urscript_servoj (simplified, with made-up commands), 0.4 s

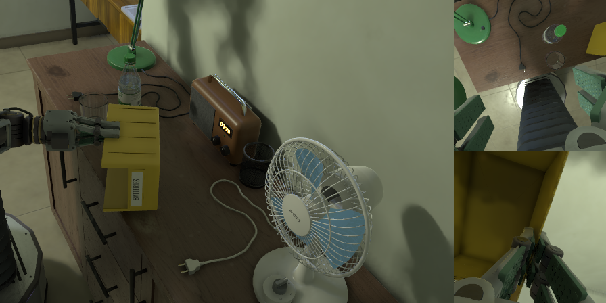R joints -26 68 -33 129 -63 -81 25, 426 -400 180, 90 -43 -1, 1 0 100, 3. L joints 103 21 -86 95 102 -97 75, 508 -24 423, 0 0 -100, 0 -100 0, 112. Torso joints 449. Camera 75 -1289 904, 48 62 -62, 84 -53 12
right: servoj([-0.4526, 1.1849, -0.5718, 2.2492, -1.1041, -1.4154, 0.4387])
right: rq_move(249)
left: servoj([1.7912, 0.3657, -1.5061, 1.6573, 1.7882, -1.6940, 1.3125])
left: rq_move(0)
set_torso([0.449])

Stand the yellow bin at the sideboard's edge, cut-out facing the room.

right: servoj([-0.4532, 1.1829, -0.5731, 2.2512, -1.1134, -1.4205, 0.4380])
right: rq_move(254)
